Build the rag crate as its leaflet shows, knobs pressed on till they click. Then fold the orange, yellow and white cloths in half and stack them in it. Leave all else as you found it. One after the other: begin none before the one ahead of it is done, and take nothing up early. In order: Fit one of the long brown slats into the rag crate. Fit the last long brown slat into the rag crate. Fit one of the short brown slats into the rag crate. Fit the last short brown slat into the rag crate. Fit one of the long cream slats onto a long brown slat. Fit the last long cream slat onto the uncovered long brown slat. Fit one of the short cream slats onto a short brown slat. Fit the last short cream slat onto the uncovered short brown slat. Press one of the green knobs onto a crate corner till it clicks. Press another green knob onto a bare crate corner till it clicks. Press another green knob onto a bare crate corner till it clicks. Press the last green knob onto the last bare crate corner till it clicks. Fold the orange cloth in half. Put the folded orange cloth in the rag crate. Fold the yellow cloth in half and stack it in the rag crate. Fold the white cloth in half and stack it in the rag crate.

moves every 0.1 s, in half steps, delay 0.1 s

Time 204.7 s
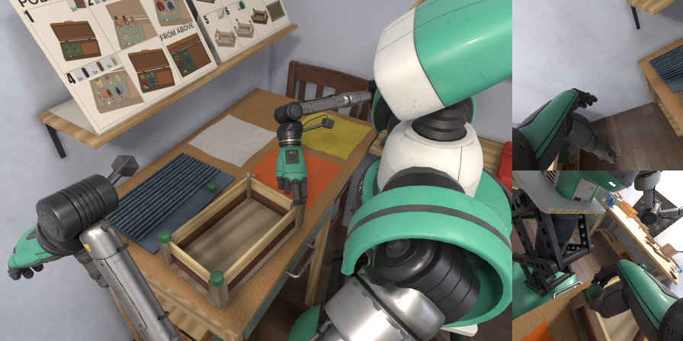C540 R526665418506600493503493400021t515529624i524566626m506563625r490543556l478542551e592624485 L428619328500600500595500468096t515512623i521394624m504394625r487393622l472396602e495630282

R500500500
R500504500
R500506500
R500506500
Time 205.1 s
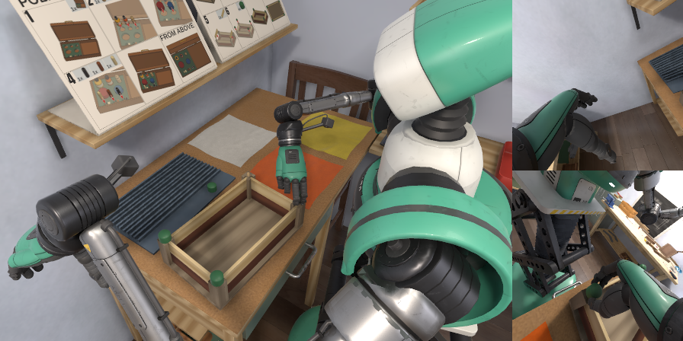C540 R526665419506600493503493400021t515529624i524566626m506563625r490543556l478542551e592625485 L428619328500600500595500468096t515512623i521394624m504394625r487393622l472396602e495630282

R500506500
R500506498
R502506498
R502506500
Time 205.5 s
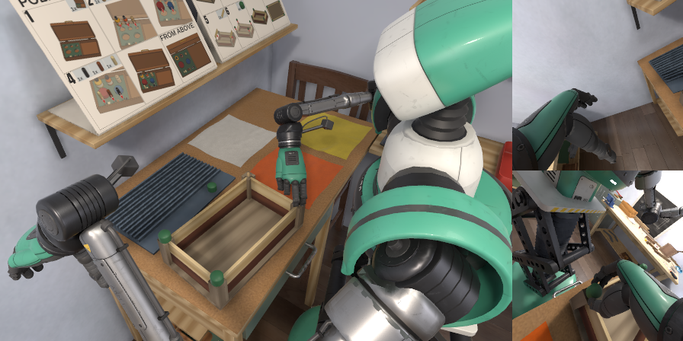C540 R525667418506600493503493400021t515529624i524566626m506563625r490543556l478542551e592625485 L428619328500600500595500468096t515512623i521394624m504394625r487393622l472396602e495630282

R500506500
R500504500
R500502500
hold
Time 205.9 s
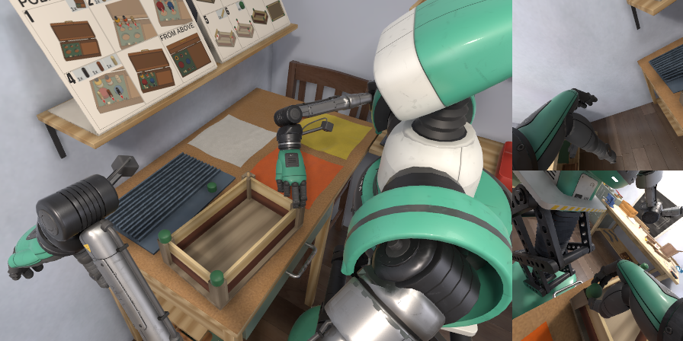C540 R526668418506600493503493400021t515529624i524566626m506563625r490543556l478542551e592625485 L428619328500600500595500468096t515512623i521394624m504394625r487393622l472396602e495630282

hold
Rt501505498i499497499m500499499
Rt500499500i500499500m500499500
Ri500501500m500501500
Rt500498500i500502500m500502500
